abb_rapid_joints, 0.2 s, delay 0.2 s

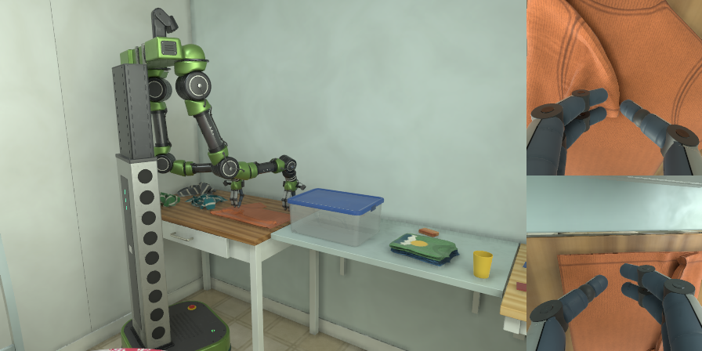R joints 1 14 78 14 -67 153, 577 -215 844, -19 -6 -98, -90 -40 20, 14, tips 0 -16 145, 12 15 147, -12 15 146. L joints -35 -5 97 -37 -76 -111, 428 55 828, -1 0 -100, 87 49 0, 14, tips 0 15 145, 12 -16 146, -12 -15 146. Torso joints 713. Base. Camera -574 -1734 1400, 54 82 -20, 83 -55 -2
T_ROB_R: MoveAbsJ [1.0,14.4,78.1,13.5,-67.1,153.1], vmax, fine, tool0;
T_ROB_R: g_MoveTo 13.6;
T_ROB_R: Set_thumb [0.0,-15.9,145.2];
T_ROB_R: Set_index [11.5,14.9,146.9];
T_ROB_R: Set_middle [-11.5,14.8,146.4];
T_ROB_L: MoveAbsJ [-35.1,-4.9,96.9,-36.7,-75.7,-111.4], vmax, fine, tool0;
T_ROB_L: g_MoveTo 13.7;
T_ROB_L: Set_thumb [0.0,15.4,144.6];
T_ROB_L: Set_index [11.5,-15.6,146.2];
T_ROB_L: Set_middle [-11.5,-15.2,146.4];
Set_torso [712.7];
Set_base [0.0,0.0,0.0];

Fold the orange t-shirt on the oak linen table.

T_ROB_R: MoveAbsJ [-0.1,17.5,72.7,13.5,-61.6,154.3], vmax, fine, tool0;
T_ROB_R: g_MoveTo 13.7;
T_ROB_R: Set_thumb [0.0,-16.1,145.3];
T_ROB_R: Set_index [11.5,13.9,146.9];
T_ROB_R: Set_middle [-11.5,14.6,146.8];
T_ROB_L: MoveAbsJ [-35.9,-2.6,91.7,-38.9,-77.2,-104.3], vmax, fine, tool0;
T_ROB_L: g_MoveTo 15.6;
T_ROB_L: Set_thumb [0.0,17.0,145.3];
T_ROB_L: Set_index [11.5,-14.9,146.1];
T_ROB_L: Set_middle [-11.5,-16.0,146.3];
Set_base [0.2,0.1,0.0];
